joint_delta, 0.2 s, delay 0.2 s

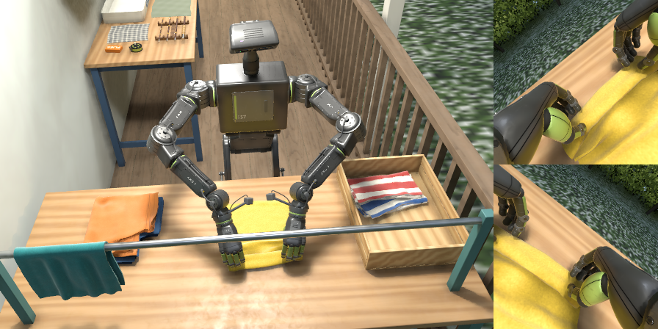R joints 93 25 -117 76 68 -34 62, 629 -90 844, -1 14 -99, 98 18 2, 13, tips 16 35 122, 21 63 124, 4 64 124, -13 67 121, -28 69 109. L joints 95 24 -120 80 64 -34 69, 616 74 844, -1 -14 -99, -98 19 -2, 23, tips 15 -28 125, 21 -66 125, 4 -66 125, -12 -67 121, -28 -69 109. Torso joints 390. Base. Camera 1586 -81 2119, -75 2 -66, 6 100 -3

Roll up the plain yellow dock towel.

R477461519400620491367511t499492503i500504501m499502501r500500500l500500500 L486469505421618504386501t500501500i500500500m500501500r500500500l500500500 T502 B500500500
